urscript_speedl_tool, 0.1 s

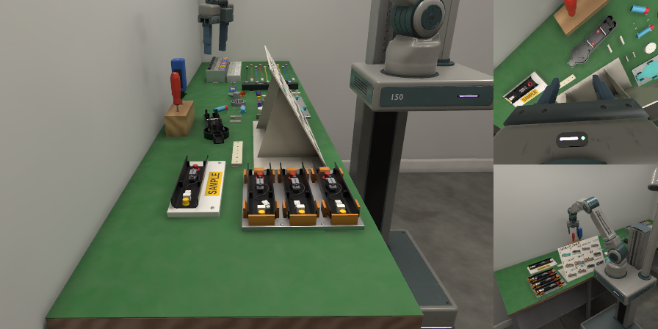R -94 165 1214, -8 100 5, 51 0 86, 64. Base. Camera 446, -1 40 91, 100 1 0

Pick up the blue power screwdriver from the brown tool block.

speedl(in_tool([0.210, 0.104, 0.052, 0.07, 0.01, -0.55]), a=5)
rq_move(106)
set_base([0.000, 0.000, 0.00])
